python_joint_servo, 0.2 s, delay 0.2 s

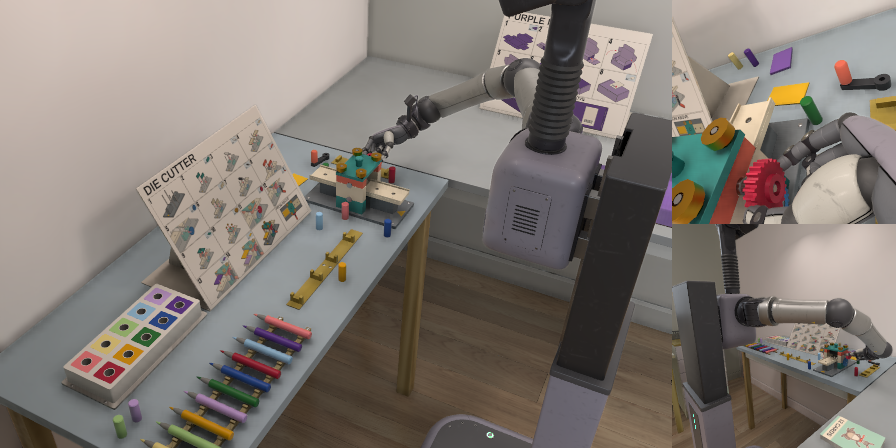R joints 98 69 43 69 8 -55 -20, 507 -305 86, -11 94 -33, 94 -1 -34, 21, tips 12 16 104, 12 62 106, 5 38 53, -8 36 47. Torso joints 759. Base. Camera -127 1102 1007, 38 -72 -59, -88 -47 0
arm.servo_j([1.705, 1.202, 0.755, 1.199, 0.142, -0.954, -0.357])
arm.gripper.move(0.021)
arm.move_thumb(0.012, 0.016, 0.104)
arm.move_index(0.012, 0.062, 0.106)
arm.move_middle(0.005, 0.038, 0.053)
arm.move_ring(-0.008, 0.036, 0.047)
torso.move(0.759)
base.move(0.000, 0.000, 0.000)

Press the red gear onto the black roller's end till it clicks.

arm.servo_j([1.723, 1.209, 0.751, 1.253, 0.133, -0.909, -0.350])
arm.gripper.move(0.006)
arm.move_thumb(0.013, 0.024, 0.103)
arm.move_index(0.013, 0.053, 0.104)
